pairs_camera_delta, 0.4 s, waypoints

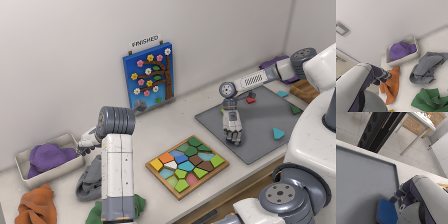R 295 119 1417, 5 77 63, 8 63 -77, 26, tips 15 18 124, 15 74 125, 6 44 71, -10 40 63, -21 40 57. L -183 127 915, 5 77 63, 79 36 -49, 96, tips 15 12 123, 21 -106 124, 4 -106 125, -12 -107 122, -28 -104 102. Base. Camera 1028, -5 -77 -63

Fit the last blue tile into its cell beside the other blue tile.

R: position x=-10 y=-20 z=-19 rotation rx=+1.2 ry=+6.9 rz=+5.6 grip=-15 thumb thumb_x=+1 thumb_y=+13 thumb_z=-2 index index_x=+1 index_y=-12 index_z=-2 middle middle_x=+0 middle_y=+0 middle_z=-5 ring ring_x=+0 ring_y=+0 ring_z=-4 little little_x=+0 little_y=+1 little_z=-3 | L: position x=+0 y=+0 z=+0 | base forward=+0 left=-1 turn_left=+0.0
